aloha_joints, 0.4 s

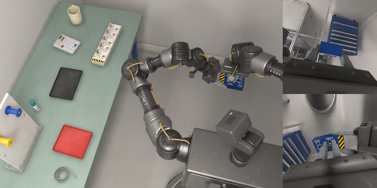R joints 151 -11 -126 91 -35 58 -157, 441 51 308, 0 0 -100, 1 100 0, 15. L joints 88 40 -55 120 -69 21 92, 455 77 269, 0 -77 -64, 100 0 0, 60. Torso joints 685. Camera -329 208 1489, 45 16 -88, 25 -97 -5
[1.531, 0.699, -0.953, 2.092, -1.201, 0.359, 1.604, 0.54, 2.628, -0.184, -2.192, 1.589, -0.610, 1.012, -2.745, 0.14, 0.685]

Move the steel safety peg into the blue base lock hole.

[1.528, 0.703, -0.949, 2.095, -1.195, 0.360, 1.605, 0.45, 2.636, -0.182, -2.191, 1.587, -0.610, 1.020, -2.749, 0.00, 0.685]
